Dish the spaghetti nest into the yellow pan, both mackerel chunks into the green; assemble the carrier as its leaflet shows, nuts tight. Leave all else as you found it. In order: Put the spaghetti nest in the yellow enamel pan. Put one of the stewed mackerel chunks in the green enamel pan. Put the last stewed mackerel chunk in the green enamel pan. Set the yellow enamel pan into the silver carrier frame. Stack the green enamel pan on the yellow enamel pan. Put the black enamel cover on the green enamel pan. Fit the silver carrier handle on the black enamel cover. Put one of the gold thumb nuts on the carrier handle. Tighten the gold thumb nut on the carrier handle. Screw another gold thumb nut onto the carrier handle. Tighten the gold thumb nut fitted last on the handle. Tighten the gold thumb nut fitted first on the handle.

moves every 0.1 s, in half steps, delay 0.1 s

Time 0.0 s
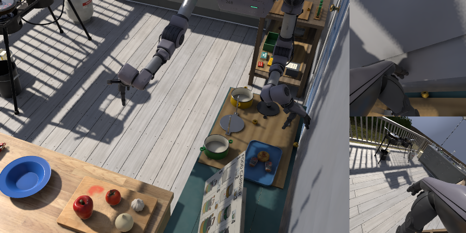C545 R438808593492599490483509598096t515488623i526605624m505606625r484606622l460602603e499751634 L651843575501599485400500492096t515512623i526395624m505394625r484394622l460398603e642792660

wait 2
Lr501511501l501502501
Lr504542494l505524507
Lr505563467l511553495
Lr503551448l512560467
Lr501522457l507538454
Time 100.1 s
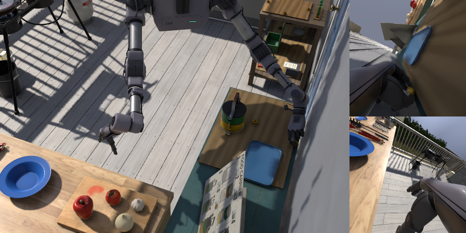C545 R424838540499599487436509576096t515488623i526605624m505606625r484606622l460602603e455781606 L655865571523588458559521578018t514468623i522435625m505435625r488459557l473461552e616800671

L465476524490500480500t501491498i500505499m500507498r500499499
L456494529487500475500t501489496m500507497l500499499
L451508531485500471500t502487496i500506498
L451510531485500471500m500508497
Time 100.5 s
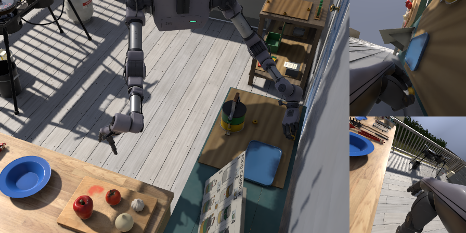C545 R424838540499599487436509576096t515488623i526605624m505606625r484606622l460602603e455781606 L648860577537580452562518577018t515468624i522435625m505435625r488457556l472460551e612807690

L457510525488500474500t502487496i500507498m500509496
L465510522490500478500
L475506515491500482500
L482504511494500487500
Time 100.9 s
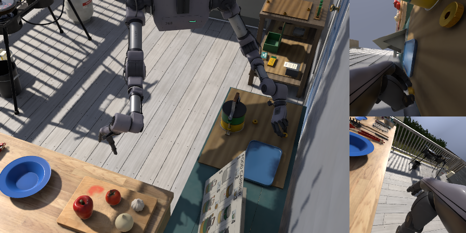C545 R424838540499599487436509576096t515488623i526605624m505606625r484606622l460602603e455781606 L641862581549570447564513576018t515468624i522436625m505435625r488457556l472460551e606811698

hold
L498500501
hold
hold
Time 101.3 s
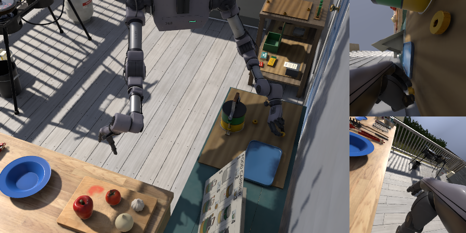C545 R424838540499599487436509576096t515488623i526605624m505606625r484606622l460602603e455781606 L639862583552565445565511575018t515468624i522436625m505435625r488457556l472460551e603813700

hold
hold
L500510500
L500518500
L498522501
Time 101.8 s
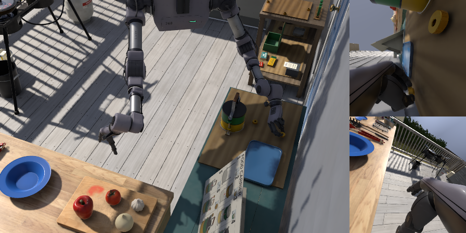C545 R424838540499599487436509576096t515488623i526605624m505606625r484606622l460602603e455781606 L639863583552565445565511575018t515468624i522436625m505435625r488457556l472460551e603813700

L500520500
hold
Lt501489497i500505499
L500500500t500492498i500503499m500507497
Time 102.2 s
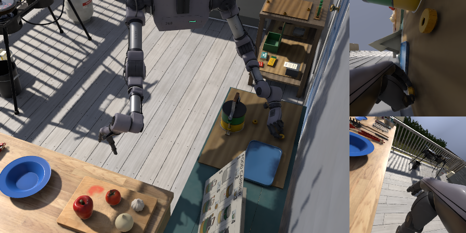C545 R424838540499599487436509576096t515488623i526605624m505606625r484606622l460602603e455781606 L639866583552565445565511575018t515468624i522436625m505435625r488457556l472460551e602813699

hold
Lt500493499m500505498
Lt501498499i500501500m500502499
Lt501500500i500499500m500499500
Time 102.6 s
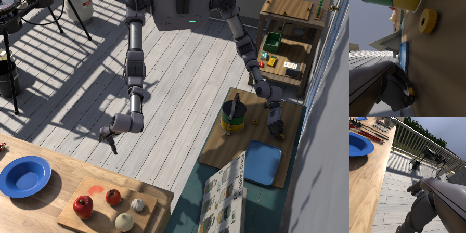C545 R424838540499599487436509576096t515488623i526605624m505606625r484606622l460602603e455781606 L639867583552565445565511575019t514469624i522436625m505435625r488457556l472460551e601813699

hold
Lt500501500i500499500m500498500
Li500499500
Lt500503500i500497500m500497500
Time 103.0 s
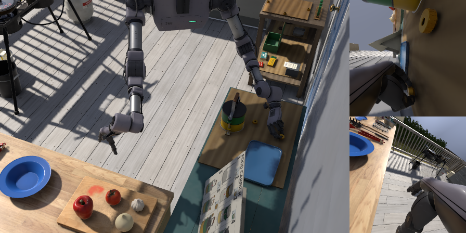C545 R424838540499599487436509576096t515488623i526605624m505606625r484606622l460602603e455781606 L639866583552565445565511575021t515470624i522434625m505434625r488457556l472460551e602813699

Lt500507500i501493500m500494500r500501503l500501502
Lt500507500r500502506l501502505
Lt500506500m500496500r500502508l501502507
hold
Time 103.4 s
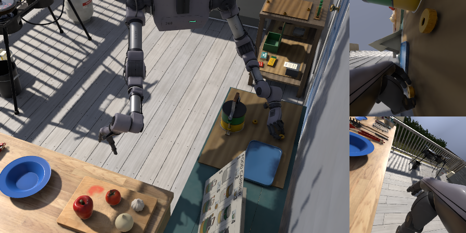C545 R424838540499599487436509576096t515488623i526605624m505606625r484606622l460602603e455781606 L639867583552565445565511575035t515477624i523427625m505428625r489459561l473462555e602813699

Lr500500504l500500504
L500498500
L500482500r500500502
L500466500t500502500i500499500m500499500
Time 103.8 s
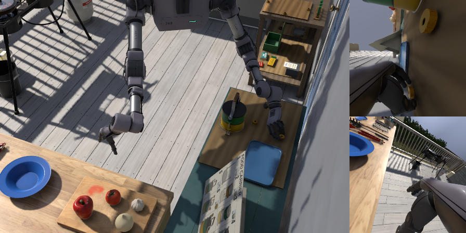C545 R424838540499599487436509576096t515488623i526605624m505606625r484606622l460602603e455781606 L639865583552565445565511575037t515479624i523427625m505427625r489460565l473462559e602813699

L501450498506500507500
L503448497514498513500m500499500
L505462495520498519500
L505482495523498523500
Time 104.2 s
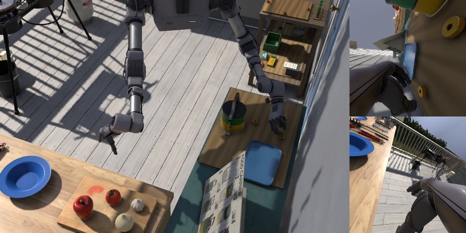C545 R424838540499599487436509576096t515488623i526605624m505606625r484606622l460602603e455781606 L639857583549572450563510577039t514480624i523426625m505426625r489460566l473462559e605811700

L505496495524498524500
L505500496524498524500
L505504496521500521500
L503512495518500518500
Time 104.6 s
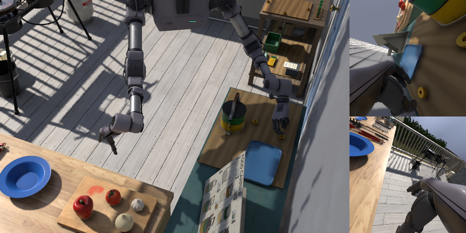C545 R424838540499599487436509576096t515488623i526605624m505606625r484606622l460602603e455781606 L639857582534587465561508579039t514480624i523426625m505426625r489460566l473462559e612807692

L501522498512500513500
L499524498507498509500
L500518500
hold
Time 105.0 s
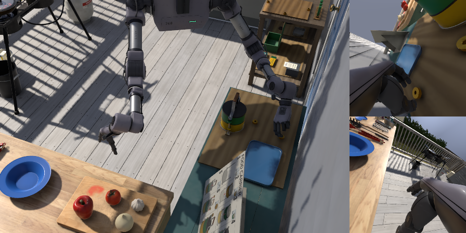C545 R424838540499599487435509576096t515488623i526605624m505606625r484606622l460602603e455781606 L639861582529591470560507580039t514480624i523426625m505426625r489460566l473462559e612807688

hold
hold
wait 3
L500514500502502499500
L502528499
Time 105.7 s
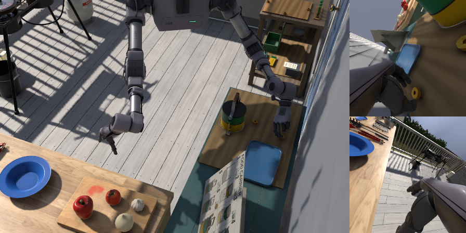C545 R424838540499599487436509576096t515488623i526605624m505606625r484606622l460602603e455781606 L639861582529591470560507580039t514480624i523426625m505426625r489460566l473462559e611807687

L501530498
L501524498
L499514498
hold
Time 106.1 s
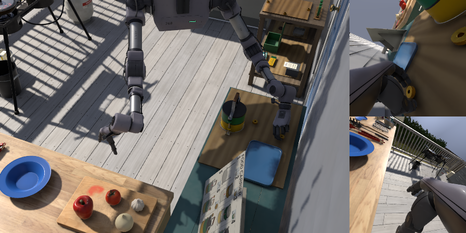C545 R424838540499599487436509576096t515488623i526605624m505606625r484606622l460602603e455781606 L640867581529591471561507579039t514480624i523426625m505426625r489460566l473462559e609808685

hold
Lt501498501m500502500
Lt501495501i500504501m500505500
Lt501492500i499507500m500509500
Lt501488500i499510500m500510500
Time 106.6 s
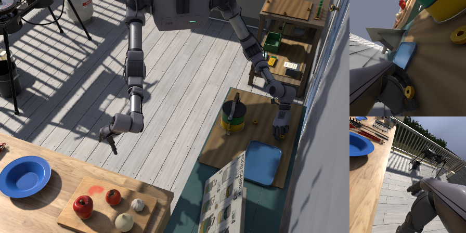C545 R424838540499599487435509576096t515488623i526605624m505606625r484606622l460602603e455781606 L640867582529591471560506579036t514480625i523428626m505429625r489460566l473462559e609808685

L500502500t501488500i499506500m500505500
Lt501494500i500505500m500499500
Lt501497499i500501500m500502499
Lt501492498i500504499m500507498r500500499l500500499
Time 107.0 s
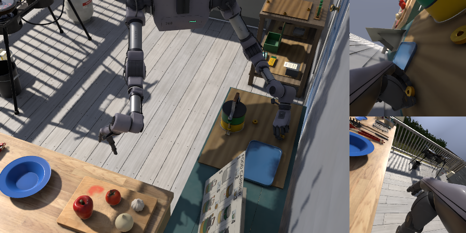C545 R424838540499599487436509576096t515488623i526605624m505606625r484606622l460602603e455781606 L640867582529591471561506579024t514473625i522434626m505433626r489460566l473462559e609808685

Lt502486496i499507498m500510497r500500497l500500497
Lt502483495i499508498m500509497
Lr500500497
Lt501483495i499509498m500509497r500500497l500500498
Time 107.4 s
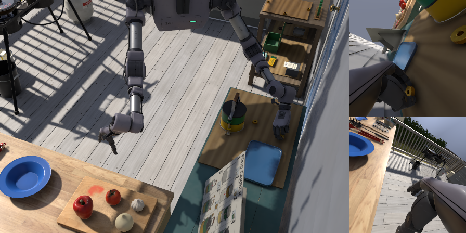C545 R424838540499599487436509576096t515488623i526605624m505606625r484606622l460602603e455781606 L640867581529591471561507579021t515472625i522435625m505436625r489460564l473462557e609808685

Li499509497m500510496l500500498
Lr500500497l500500498
Ll500499498
L500500500t501485496r500499497l500499498
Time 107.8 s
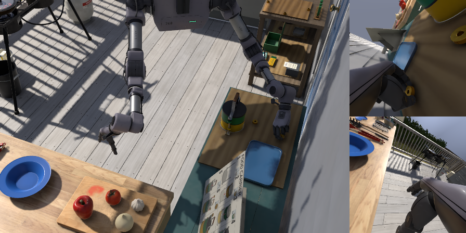C545 R424838540499599487436509576096t515488623i526605624m505606625r484606622l460602603e455781606 L640867581529591471560507579021t515471625i522435625m505436626r489460560l473462554e609808685

L500488500t501484495r500499497l500499498
L500476500t501486496i499508498m500508497l500499498
L500472500t501488497i500506499m500507498r500499498
L500476500l500499499
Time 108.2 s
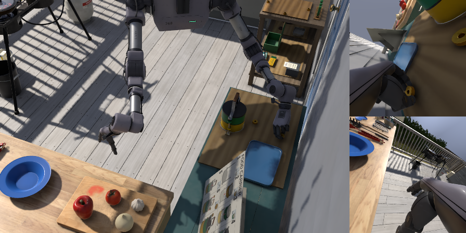C545 R424838540499599487435509576096t515488623i526605624m505606625r484606622l460602603e455781606 L640864582529591471561506579021t515472625i522436625m505436625r488459557l472461552e610808686

L500486500t501486496i499507498m500508497r500499499
Lt501485496i499508498m500509497r500499500
Lt501483495i499509497m500510496
hold
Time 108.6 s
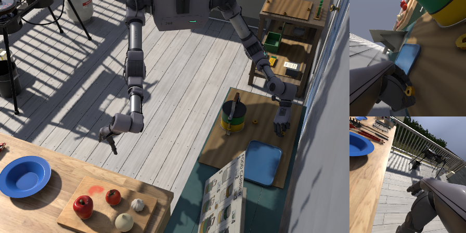C545 R424838540499599487436509576096t515488623i526605624m505606625r484606622l460602603e455781606 L640862582529591471561506579021t515472625i522436625m505436626r488457556l472460551e611807687

R500498500 L500498500m500509496
R500492500e500494500 L500492500e500492500
R500480500e500480500 L500478500e500478500
R500464500e500464500 L500464500e500464500
R500450500e500458500 L500450500e502456501
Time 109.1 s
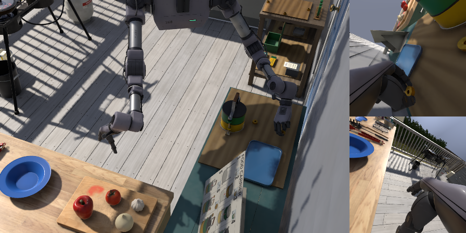C545 R424834540499599487435509576096t515488623i526605624m505606625r484606622l460602603e455778606 L640857582529591471560507579020t515472625i522436625m505437625r488457556l472460551e611803687

R500446500e499458502 L500446500e505454503
R501452502e500458500 L500450500e502456501
R500454500e500456500 L500454500t500488497i500505499m500506498e500456500
R500460500e500458500 L500460500e499458498
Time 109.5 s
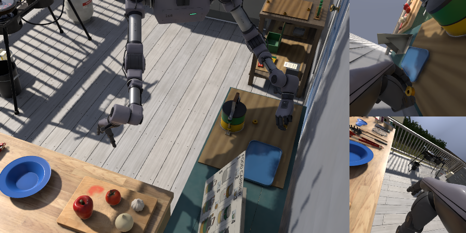C545 R424825540499599487436509576096t515488623i526605624m505606625r484606622l460602603e455771606 L640848582529591471560506579020t515472625i522436625m505437625r488457556l472460551e612796688

R500460500e500458500 L500460500e499458498
R500458500e500456500 L500458500i500506498m500507497e500456500
R500460500e500456500 L500458500e500458500
R500456500e500456500 L500456500e500456500
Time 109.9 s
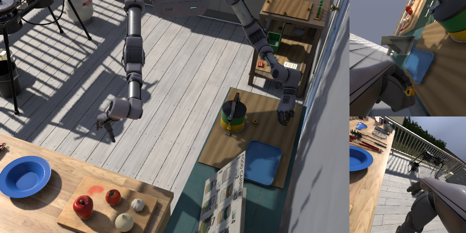C545 R424816540499599487436509576096t515488623i526605624m505606625r484606622l460602603e455762606 L640839582529591471560507579021t514472625i522436625m505436626r488457556l472460551e612787687

R500458500e500456500 L500458500e498456499
R500466500e502454499 L500468500e495458497
R500484500e502468499 L500484500e495474497
hold
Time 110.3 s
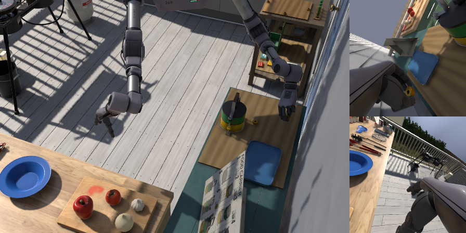C545 R424808540499599487435509576096t515488623i526605624m505606625r484606622l460602603e455751606 L640832582529591471561506579021t514472625i522436625m505436626r488457556l472460551e611777687

hold
hold
hold
R500498500 L500498500
B500496500
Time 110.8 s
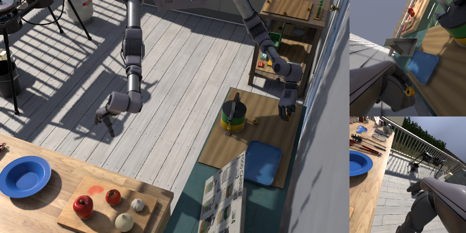C545 R424808540499599487435509576096t515488623i526605624m505606625r484606622l460602603e455751606 L640832582529591471561507579021t514472625i522436625m505436626r488457556l472460551e611777687

B499485500
B499470499
B498456499
B498445499
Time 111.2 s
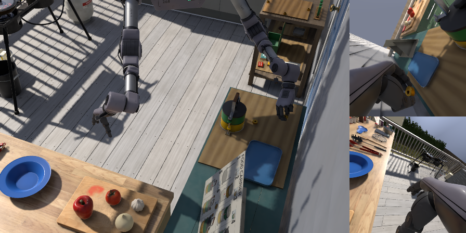C545 R419808539499599487436509576096t515488623i526605624m505606625r484606622l460602603e449751606 L635831581529591471561506579021t514472625i522436625m505436626r488457556l472460551e606777686

B498439500
B498437500
B498438500
B498445499
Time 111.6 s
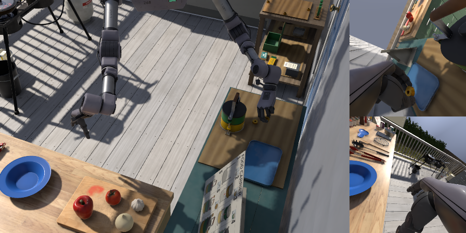C545 R391808536498599487436509576096t515488623i526605624m505606625r484606622l460602603e419751603 L607832578528591471561507579021t514472625i522436625m505436626r488457556l472460551e575777683

B499454499
B499467499
B499482500
hold
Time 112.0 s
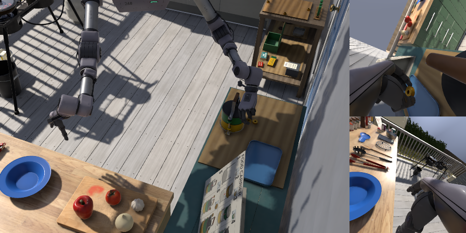C545 R372808535499599487436509576096t515488623i526605624m505606625r484606622l460602603e404751601 L588832575528591471561507579021t514472625i522436625m505436626r488457556l472460551e560777681

hold
hold
hold
Lt502487497
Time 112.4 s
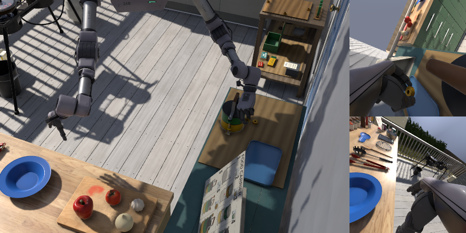C545 R373808535499599487436509576096t515488623i526605624m505606625r484606622l460602603e404751601 L589832576529591471561506579021t514472625i522436625m505436626r488457556l472460551e561777681

hold
hold
L498496501500492500500
L494490502500484500500
